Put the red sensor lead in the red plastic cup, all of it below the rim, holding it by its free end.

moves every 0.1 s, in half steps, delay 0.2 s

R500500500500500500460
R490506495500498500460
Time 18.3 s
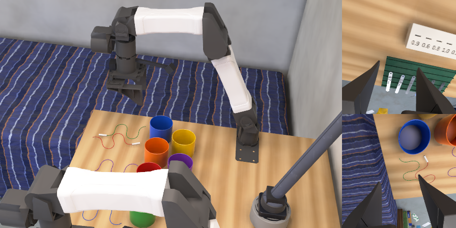C540 R493717529500600500484500401075 L468721382500600500484500401075

R471514489501492502460
R444528479501482504469
R414540466501468508500
R394552456500456513500
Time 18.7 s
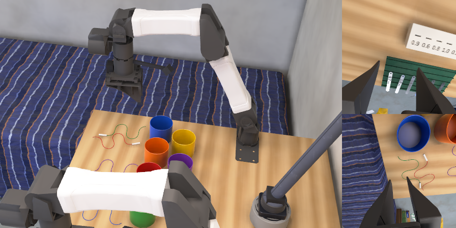C540 R489719528499600500487500401021 L468721382500600500484500401075

R385558452499450515500
R391560452498454513500
R402564455498462511500
R430558467498474507500
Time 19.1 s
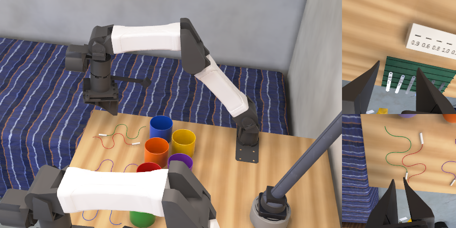C540 R469728520490600499514500401018 L468721382500600500484500401075

R458550481
R480532490
R494516496
R500506500
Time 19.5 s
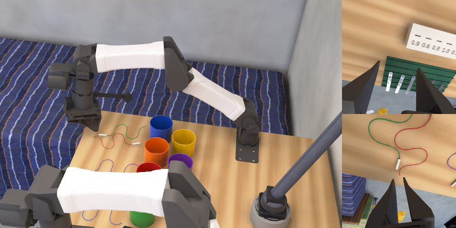C540 R457738514486599496529500404018 L468721382500600500484500401075

hold
hold
R498508501499500503500
R500518500499502509500
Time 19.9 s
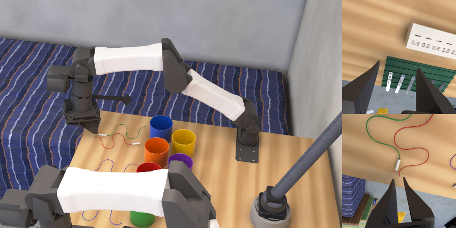C540 R457740514486599496529500404018 L468721382500600500484500401075

R500526500499502511500
R501528502
R500526500
R500522500
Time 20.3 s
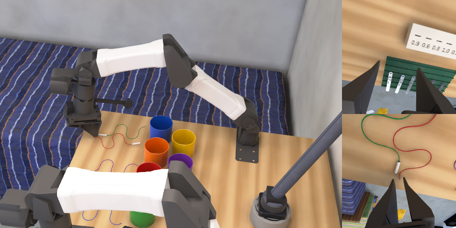C540 R457743514482598496528501404018 L468721382500600500484500401075

R498516501500500500482
hold
hold
R495512510
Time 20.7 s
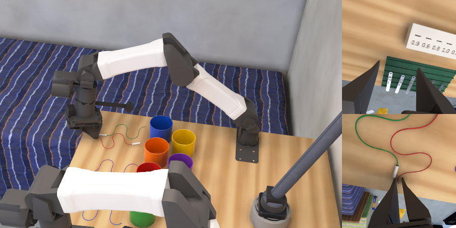C540 R458745513482598494528499404002 L468721382500600500484500401075

hold
R495506510504496499500
R497494509504492492500
R501474508506490492500
R508452506
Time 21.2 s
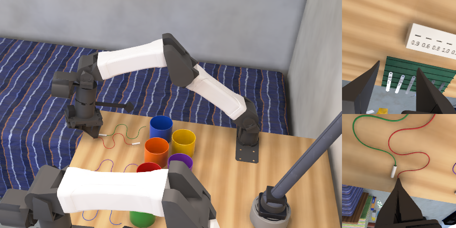C540 R457745513483598494529499404000 L468721382500600500484500401075

R511444502
R511454502
R507466502
hold
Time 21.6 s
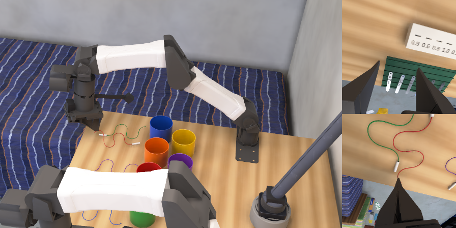C540 R459737513487599495532500405000 L468721382500600500484500401075

hold
hold
R512478498500500506500
R528454495500500513500
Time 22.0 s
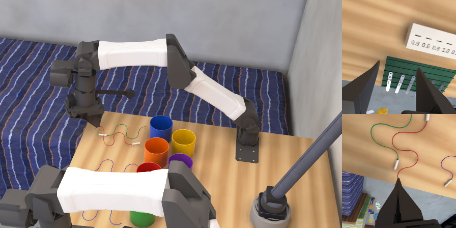C540 R459735513487599495532500405000 L468721382500600500484500401075

R552420491501500516500
R570396487500500519500
R587380483501500521500
R595374483499500522500
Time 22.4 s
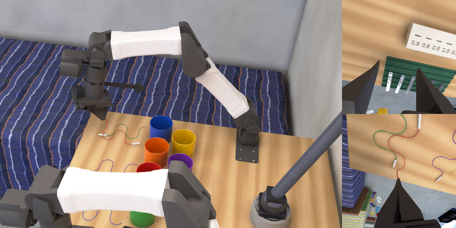C540 R466724512479598495532502405000 L468721382500600500484500401075

R591374482498500524500
R579374484498502526500
R561372488499502528500
R541374490497500528500
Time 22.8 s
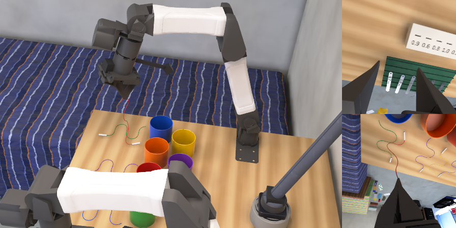C540 R483700509465594494532506405000 L468721382500600500484500401075

R524372483495500529500
R514374474494500532500
R512388462489500531500
R514404449485498530500
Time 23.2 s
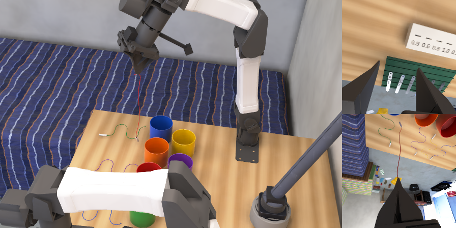C540 R489676506448585492530510405000 L468721382500600500484500401075

R516426440483496525500
R517442431481494519500
R514462423480494511500
R515474419480494503500
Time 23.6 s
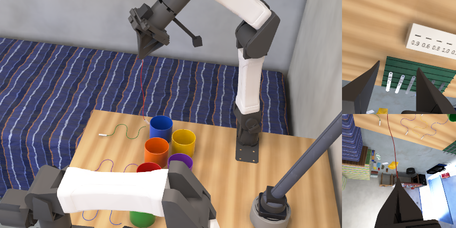C540 R492660496434573484530506405000 L468721382500600500484500401075

R515490415482492496500
R514502417484492491500
R514512423486492490500
R512518430486494490500
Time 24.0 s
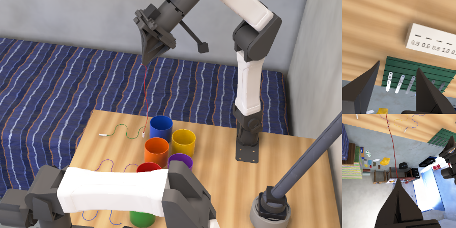C540 R494656481434569472534495406000 L468721382500600500484500401075

R512524435490494489500
R509524440492494488500
R507516459495496491500
R504508480
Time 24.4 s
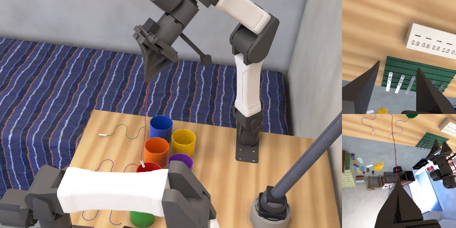C540 R496659468440571464537485408000 L468721382500600500484500401075

hold
hold
hold
hold
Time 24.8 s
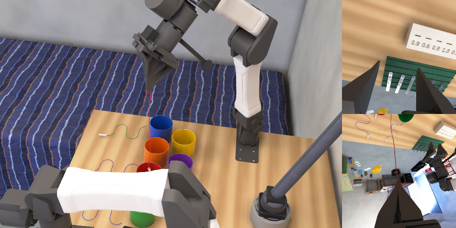C540 R497661464442572462538483409000 L468721382500600500484500401075

hold
hold
hold
hold
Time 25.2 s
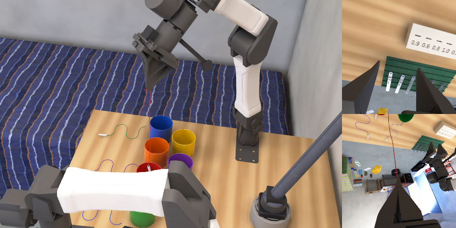C540 R497661464442572462538483409000 L468721382500600500484500401075

hold
hold
hold
hold
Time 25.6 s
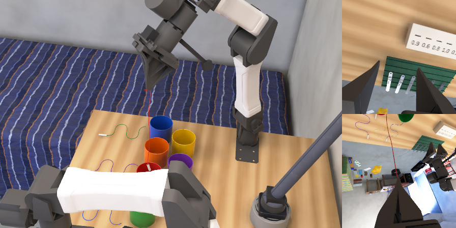C540 R497661464442572462538483409000 L468721382500600500484500401075

hold
hold
hold
hold
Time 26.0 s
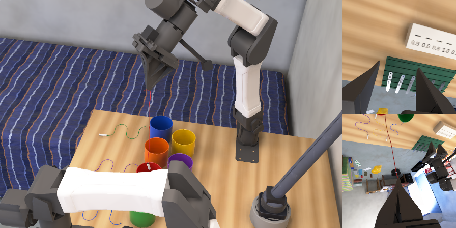C540 R497661464442572462538483409000 L468721382500600500484500401075

hold
hold
hold
hold
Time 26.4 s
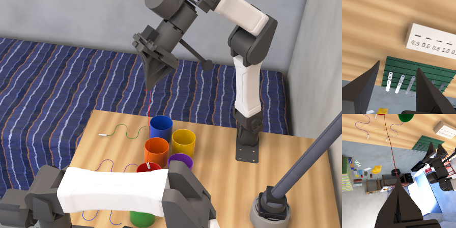C540 R497661464442572462538483409000 L468721382500600500484500401075

hold
hold
hold
hold
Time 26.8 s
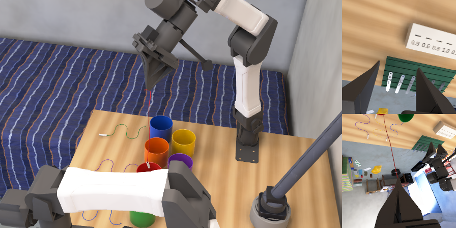C540 R497661464442572462538483409000 L468721382500600500484500401075

hold
R498514494503500495500
R499530490505500490500
R501554483506498485500
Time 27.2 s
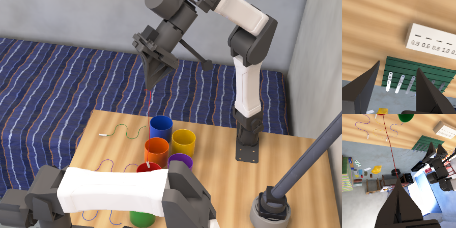C540 R497661464443573462538483409000 L468721382500600500484500401075

R503570478505498484500
R501570478507498483500
R497558486508500487500
R479548511511502490500
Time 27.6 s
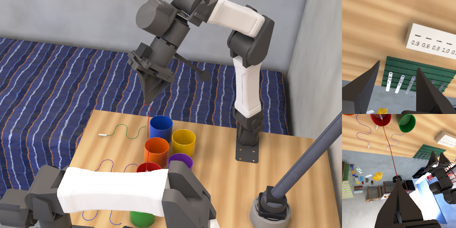C540 R497671461450579465537483409000 L468721382500600500484500401075

R458542539515504493500
R454532551517502494500
R463522553515502495500
R476514548513502494500
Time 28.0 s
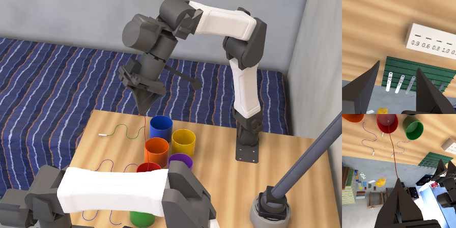C540 R492680464455585472535488407000 L468721382500600500484500401075

R491510543512502492500
R508510531509502490500
R521512518506500492500
R533516504503500491500
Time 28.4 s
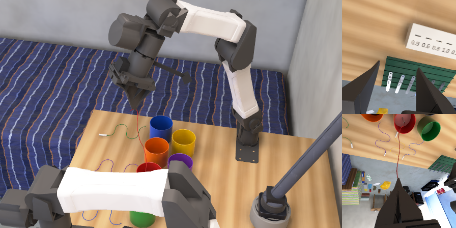C540 R489682472458588479534494406000 L468721382500600500484500401075

R544520492501500491500
R552526478500498487500
R556532466499498485500
R553536457501498485500
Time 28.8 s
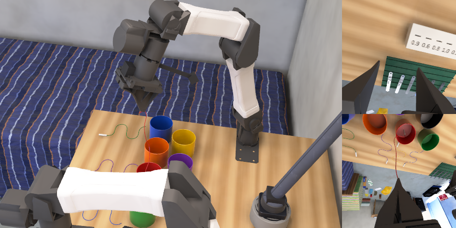C540 R495686472464591480534493406000 L468721382500600500484500401075

R551538451501500485500
R543540447502500487500
R535542446502498487500
R521542442502498489500
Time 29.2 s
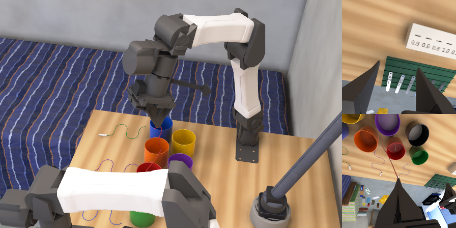C540 R505693464474595481534490406000 L468721382500600500484500401075

R508540442503500491500
R497536446
R488534451502500499500
R480528460
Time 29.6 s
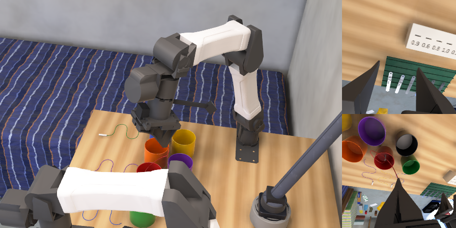C540 R509700454480596482534489406000 L468721382500600500484500401075

R472524467501500504500
R466516475
R461510486
R460502494502500499500
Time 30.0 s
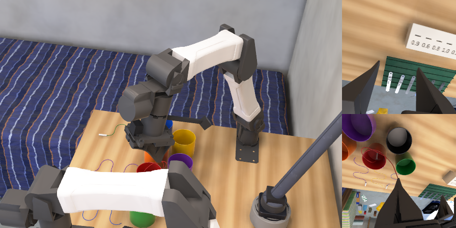C540 R505705447479596483534491406000 L468721382500600500484500401075

R460498505504500499500
R463496515504500499500
R468496524504500499500
R477498531
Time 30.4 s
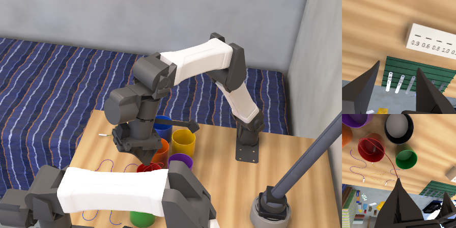C540 R497705446479596484534492406000 L468721382500600500484500401075

R483500537503500501500
R493506542506502498500
R501510546507502496500
R509516552507500496500
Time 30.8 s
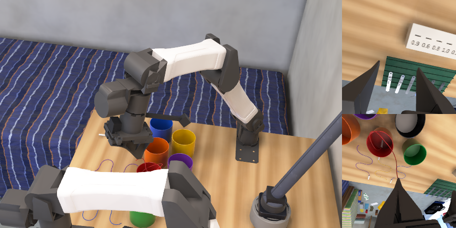C540 R493705452479597486533493406000 L468721382500600500484500401075

R517522556506500498500
R523530556504500501500
R529540554503500503500
R533548554503500508500
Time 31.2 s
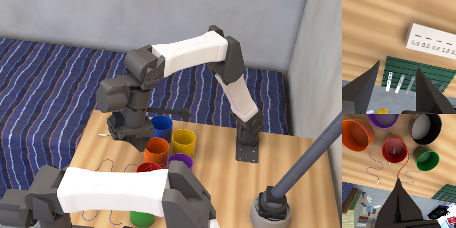C540 R495709462482598490533497406000 L468721382500600500484500401075

R536554549499500511500
R527560525498500513500
R518566498496500514500
R503570478498500513500
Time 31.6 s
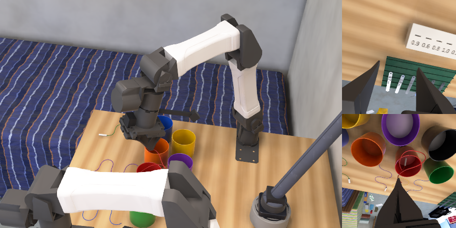C540 R501718471477597491533499406000 L468721382500600500484500401075

R495572468499500509500
R488574466
R489568472500500500500
R492546484
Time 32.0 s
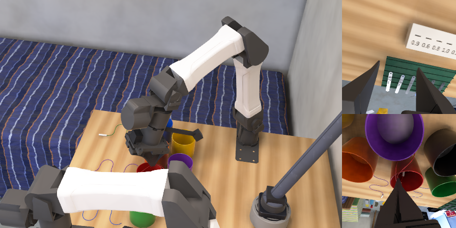C540 R502731467470595489533500406000 L468721382500600500484500401075

hold
R500506500
hold
R500500500
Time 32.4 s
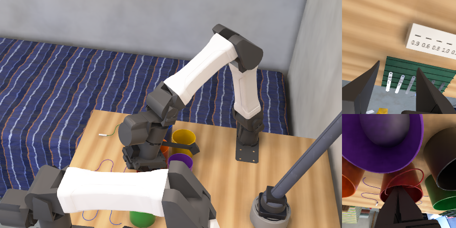C540 R500738464471595489533500406000 L468721382500600500484500401075

R501490497499502503500
R501478496497502505500
R501456496496500506500
R499438498
R497422497498500494500
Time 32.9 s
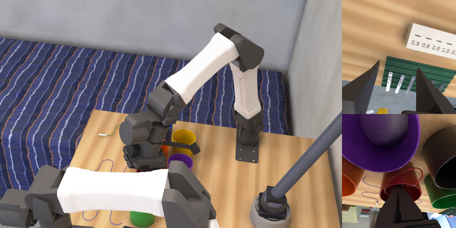C540 R501737463469595489532499405000 L468721382500600500484500401075

R494414496502500482500
R492412494507498472500
R484414497508498468500
R466430501
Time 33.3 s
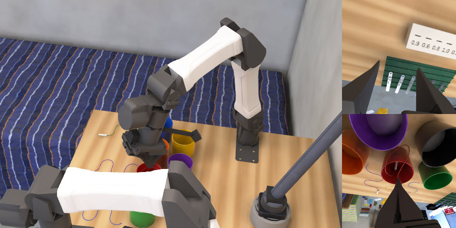C540 R500723462472595488533497405000 L468721382500600500484500401075

R449454505502500493500
R445482506
R449500507
R462508506
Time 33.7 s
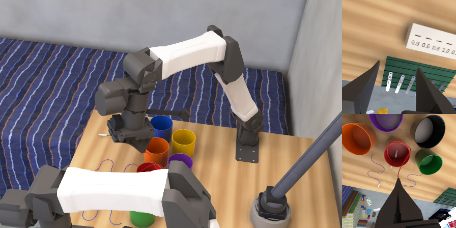C540 R494710462485598491533496406000 L468721382500600500484500401075

R477510506
R491506503
hold
R500500500500500500500
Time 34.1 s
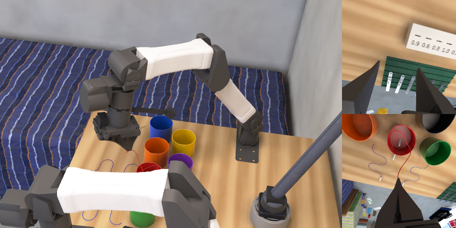C540 R486711463484598491533496406000 L468721382500600500484500401075

hold
R500502500
R501506496
R503508491
R513506481
R524504471497500499500
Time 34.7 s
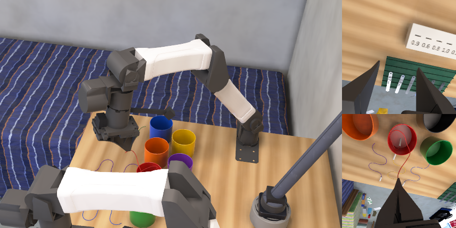C540 R486711463484598491533497406000 L468721382500600500484500401075

R535502465
R541504465499500496500
R544508475501500497500
R543514490504500499500
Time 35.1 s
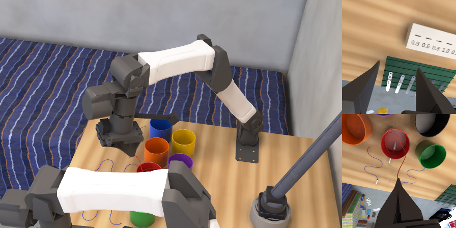C540 R489712459485598490533496406000 L468721382500600500484500401075

R530518513
R512520536503500501500
R500520549501500504500
R495520553502500506500
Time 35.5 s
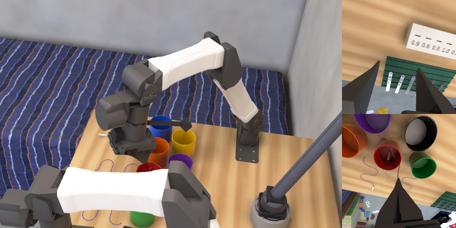C540 R497714456487599492533497406000 L468721382500600500484500401075

R496524550501500508500
R501530548500500513500
R512534530497500516500
R520538508496500518500
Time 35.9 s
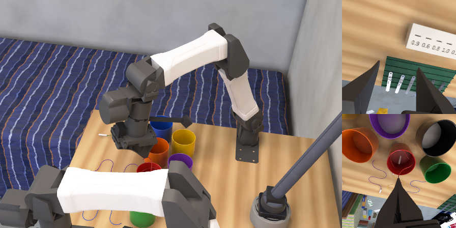C540 R497719466484598493533498406000 L468721382500600500484500401075

R517540488495500516500
R513542477496500514500
R506546475
R506548479
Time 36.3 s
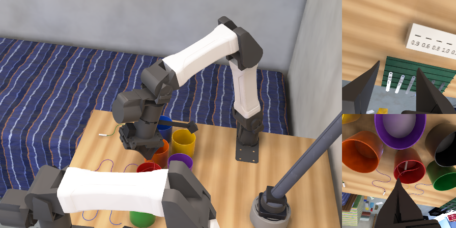C540 R500725468474596491533500406000 L468721382500600500484500401075

R503544484
R501538489
R499528492
R498518494
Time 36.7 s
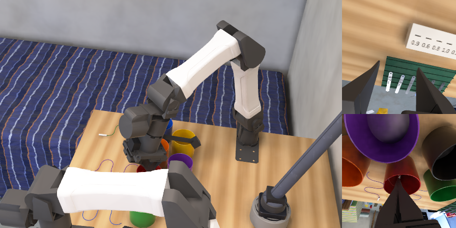C540 R501734464470595489533500406000 L468721382500600500484500401075

R499510496
R499504498
hold
hold
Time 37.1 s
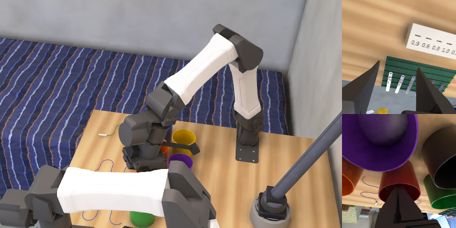C540 R500738463470595489533500406000 L468721382500600500484500401075

R500502500502502499510
hold
hold
R500500500500500500500
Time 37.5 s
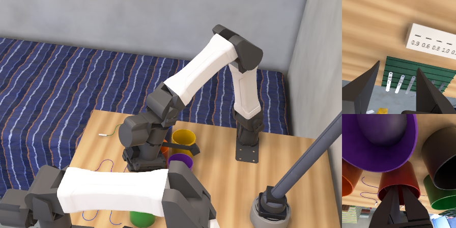C540 R501738463471595490533500405010 L468721382500600500484500401075

R500494500498500501500
R500482500497500503500
R500460500496500506500
R499436503496500506500
R492420501499498496500
R482412502506498479500
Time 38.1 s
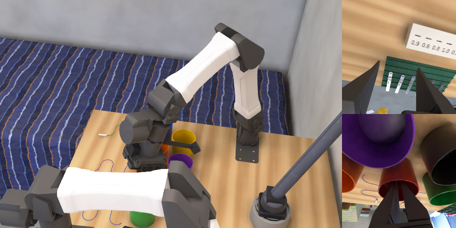C540 R500734463469594488532499405010 L468721382500600500484500401075

R473416503509500470540
R470424506510500467540
R473438507506500475528
R481456506502500489500
